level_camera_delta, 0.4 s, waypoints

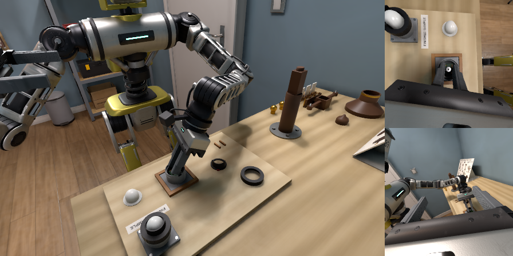R -271 93 364, 93 7 35, 34 12 -93, 110. L -65 364 377, -45 87 -18, -36 0 93, 18. Base. Camera 1244, -3 55 83, 100 5 0

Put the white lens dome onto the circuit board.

R500500500 L488428492499477501538 B500500500
